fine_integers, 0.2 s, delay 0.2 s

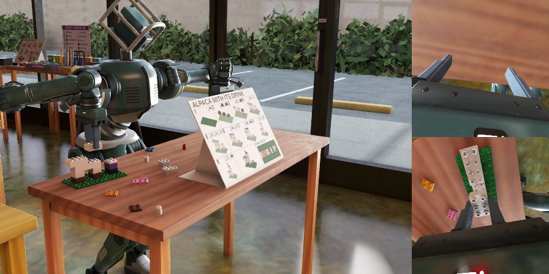R 327 -409 123, 0 1 -100, -100 7 0, 30. L 269 351 117, -1 0 -100, 0 -100 0, 110. Base. Camera 1520 -1263 503, -62 74 -24, 77 64 1
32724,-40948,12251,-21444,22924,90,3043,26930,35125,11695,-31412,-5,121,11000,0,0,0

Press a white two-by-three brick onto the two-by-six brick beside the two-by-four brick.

32826,-41159,11409,-21436,22904,-46,0,26930,35135,11691,-31406,-3,124,11000,-8,-17,0
